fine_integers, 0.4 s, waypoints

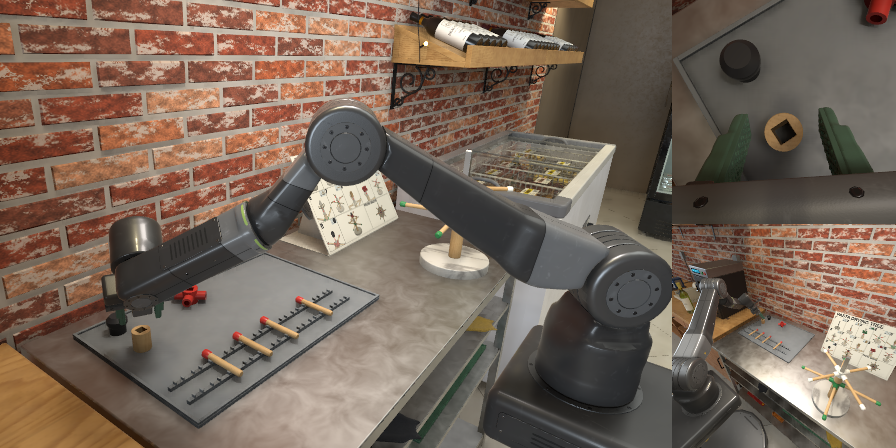R 766 321 82, 48 -25 -84, -46 -89 0, 52. Base. Camera 18 759 577, 54 -76 -35, -81 -59 5
76588,32098,8220,28049,-6783,8304,5157,0,0,0

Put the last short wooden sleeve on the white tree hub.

76638,32183,3480,28047,-6779,8296,5157,-20,-22,0
